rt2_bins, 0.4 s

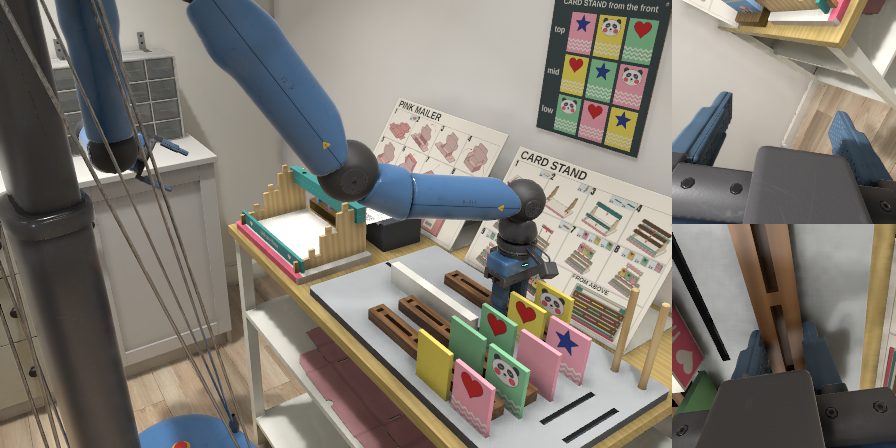R 518 -468 40, 0 0 -100, 99 -17 0, 35. L 299 412 129, 71 -49 -50, -63 -13 -76, 94. Base. Camera -318 -932 666, 59 67 -44, 75 -66 -1

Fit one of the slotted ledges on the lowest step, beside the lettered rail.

0 128 128 156 128 128 128 188 128 128 128 128 128 128 0 128 128 128
